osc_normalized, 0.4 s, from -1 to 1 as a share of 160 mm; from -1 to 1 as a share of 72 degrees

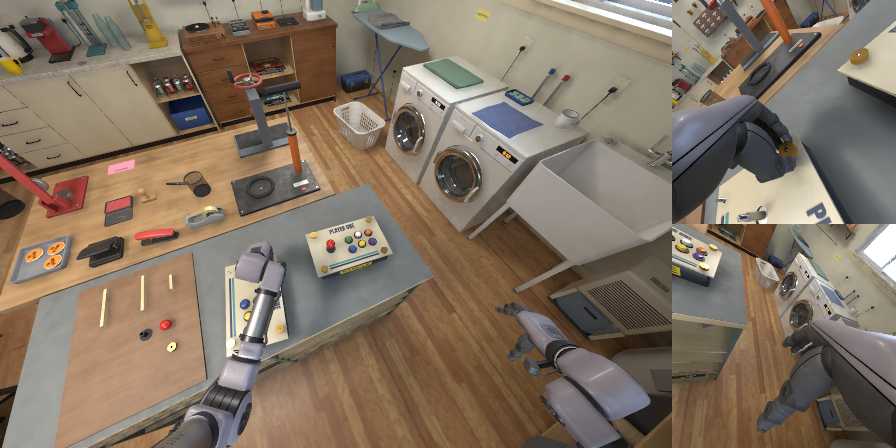R 399 -420 194, 0 0 -100, 100 0 0, 96, tips 15 -12 123, 26 105 124, 5 106 125, -16 106 122, -40 102 103. L 511 322 75, 0 0 -100, -91 -42 0, 17, tips 14 -30 124, 22 -62 125, 5 -60 125, -12 -43 56, -28 -41 51. Base. Head 11 57. Camera 228 14 855, 53 11 -84, 20 -98 0

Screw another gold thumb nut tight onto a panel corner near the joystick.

[0.000, 0.000, 0.000, 0.000, 0.000, 0.000, -1.00, 0.000, 0.000, 0.000, 0.000, 0.000, 0.000, 0.000, 0.000, 0.000, 0.000, 0.000, 0.000, 0.000, 0.000, 0.000, 0.001, -0.002, -0.001, 0.004, -0.002, -0.649, 0.96, 0.000, 0.000, 0.000, 0.000, 0.000, 0.000, 0.000, 0.000, 0.000, 0.000, 0.000, 0.000, 0.000, 0.000, 0.000, 0.000, 0.000, 0.000, 0.000, 0.000]
